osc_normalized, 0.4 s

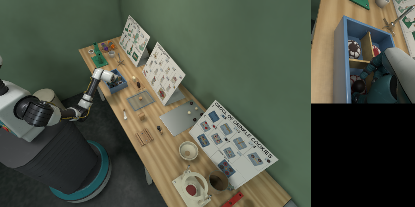R 575 -124 38, -1 0 -100, 84 54 0, 16, tips 15 25 124, 15 68 125, 7 43 68, -10 41 60, -22 40 54. Base. Camera -116 -880 1072, 53 28 -80, 47 -88 0

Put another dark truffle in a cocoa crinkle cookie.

[0.002, 0.000, 0.037, 0.000, 0.000, 0.000, 0.65, 0.000, 0.000, 0.000, 0.000, 0.000, 0.000, 0.000, -0.004, 0.014, 0.000, -0.008, 0.015, -0.001, 0.000, 0.013, 0.000, 0.000, 0.000]
